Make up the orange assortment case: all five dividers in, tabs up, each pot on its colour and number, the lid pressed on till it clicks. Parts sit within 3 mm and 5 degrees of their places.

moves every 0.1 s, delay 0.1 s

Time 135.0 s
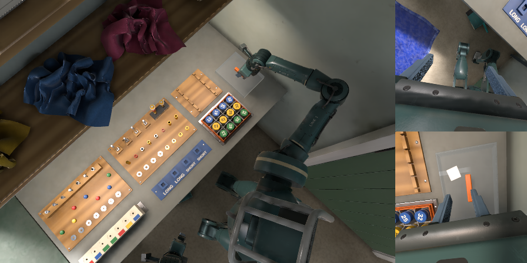C576 R552787397479596519568500574040e617713339 L478754200501600500539500592110e468712127

R502500506499503498500
R500500502
hold
hold
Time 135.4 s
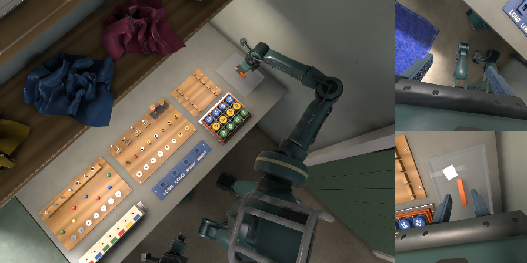C576 R552787400482597518571500571040e616714340 L478754200501600500539500592110e468712127

R500510499501500500490
R500520499
R500527500
R500528501
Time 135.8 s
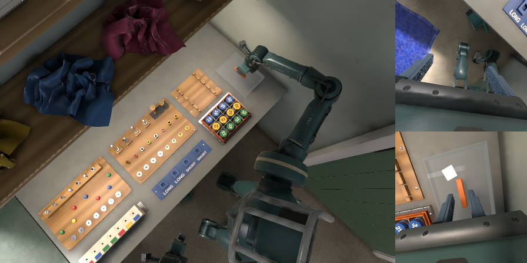C576 R553794400482596519571499571030e615715341 L478754200501600500539500592110e468712127

R500521500
R500511500500499500470
hold
hold
